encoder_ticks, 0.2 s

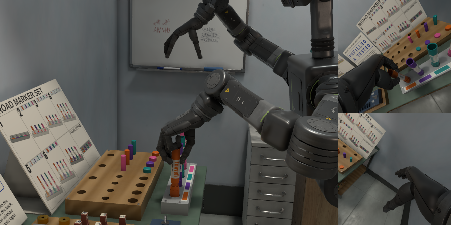R joints 124 61 -75 111 -93 97 -131, 459 -269 293, 0 0 -100, 100 0 0, 96, tips 15 -12 123, 21 106 124, 4 106 125, -13 107 122, -28 104 102. L joints 83 70 -66 132 61 -80 56, 448 258 91, 2 1 -100, -100 6 -2, 13, tips 14 -32 124, 25 -59 125, 6 -61 125, -10 -42 56, -22 -42 51. Torso joints 200. Base. Camera 393 1323 481, 7 -97 -24, -100 -8 3
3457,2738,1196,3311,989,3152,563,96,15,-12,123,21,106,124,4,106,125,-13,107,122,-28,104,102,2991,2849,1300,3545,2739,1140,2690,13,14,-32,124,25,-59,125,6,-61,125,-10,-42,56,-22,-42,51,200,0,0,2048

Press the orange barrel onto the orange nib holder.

3457,2738,1195,3311,988,3152,563,96,15,-12,123,21,106,124,4,106,125,-13,107,122,-28,104,102,2982,2851,1296,3546,2729,1148,2692,0,17,-58,113,22,-47,120,6,-47,119,-10,-43,56,-21,-41,52,199,0,0,2048
